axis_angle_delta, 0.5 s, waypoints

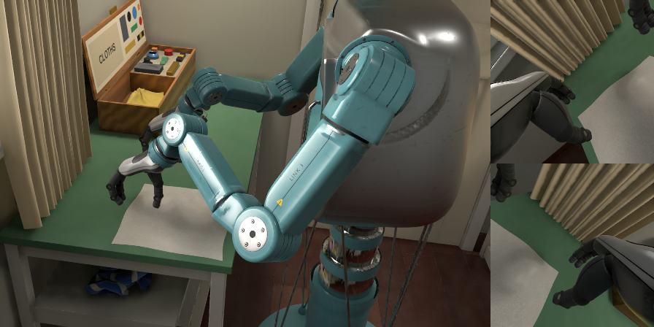R 492 -82 823, 1 0 -100, 100 -2 1, 64, tips 15 7 124, 21 86 125, 4 86 125. L 498 109 818, 1 0 -100, -100 2 -1, 64, tips 15 -7 124, 21 -86 125, 4 -86 125. Base. Camera 190 1012 1493, 8 -85 -52, -99 -13 7

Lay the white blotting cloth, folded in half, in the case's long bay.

right position: -6.2 1.4 -5.2; rotation: -0.06 0.97 -0.24 0.5; gripper: 6.4; thumb: 0.0 0.0 0.0; index: 0.0 0.1 0.0; middle: 0.0 0.1 0.0
left position: -5.4 1.2 -5.0; rotation: -0.46 0.28 -0.84 0.6; gripper: 6.4; thumb: 0.0 0.0 0.0; index: 0.0 0.0 0.0; middle: 0.0 0.0 0.0
base: 0.0 0.0 0.0
